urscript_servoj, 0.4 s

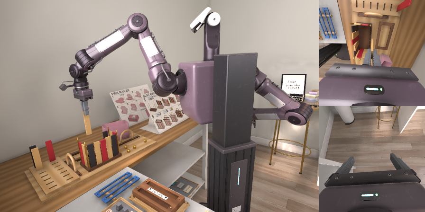R joints -49 31 12 126 25 -60 51, 322 -478 -6, 40 -55 -73, -81 -59 0, 110. L joints 154 10 104 108 35 49 72, 253 591 272, 0 1 -100, 88 47 0, 5. Torso joints 663. Base. Camera -721 499 542, 92 -28 -27, -31 -95 -6
servoj([-0.8547, 0.5451, 0.2069, 2.2030, 0.4334, -1.0534, 0.8856]) # right
rq_move(0) # right
servoj([2.6936, 0.1780, 1.8220, 1.8888, 0.6180, 0.8616, 1.2551]) # left
rq_move(244) # left
set_torso([0.663])
set_base([0.000, 0.000, 0.0000])

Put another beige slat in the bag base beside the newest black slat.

servoj([-0.8560, 0.5439, 0.2082, 2.2037, 0.4322, -1.0520, 0.8861]) # right
servoj([2.5587, 0.1807, 1.9624, 2.0574, 0.5767, 0.5983, 1.2764]) # left
rq_move(255) # left
